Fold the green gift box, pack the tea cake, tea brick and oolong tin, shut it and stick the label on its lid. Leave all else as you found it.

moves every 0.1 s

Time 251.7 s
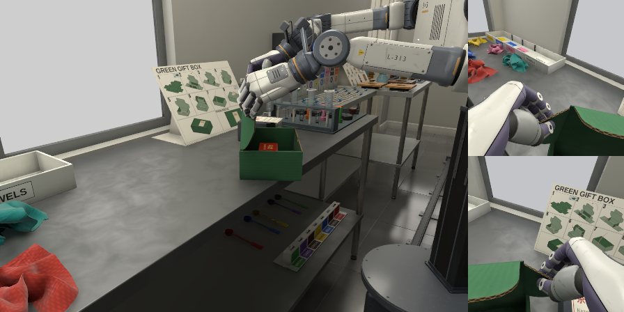C519 R515538517467586462418493556000t514539624i520553625m504553625r487553622l473551609e583491598 L509538445467572561591507541000t515459623i521444623m504446625r487447622l472446609e624517394

R510502489498515502500 L511503509503485502500
R510502487498514502500t502513496i500493498m501496498 L511503510503485502500
R510503483499514503500 L512504513503485502500t501492497i499504499m500506497r500501500
R510504480499514504500 L512504517502486503500
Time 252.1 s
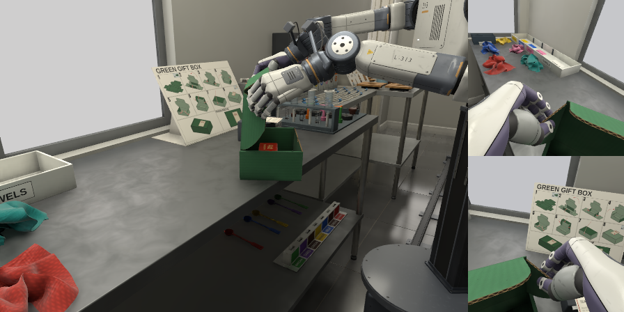C519 R518538514456584469432491572000t515541624i521556626m504553624r488550621l473551609e581493589 L513538448452569554580509560000t516458623i521442624m504446625r488449621l472446609e628524396

R509504478498512504500 L510505519502487504500
R507505479498510505500t500510496m500497499 L508505518503489505500
R509508483499508508500e499506474 L510508514504491508500t497492497m501504498
R513511488500506511500t496510496m500501500 L514511510504494511500
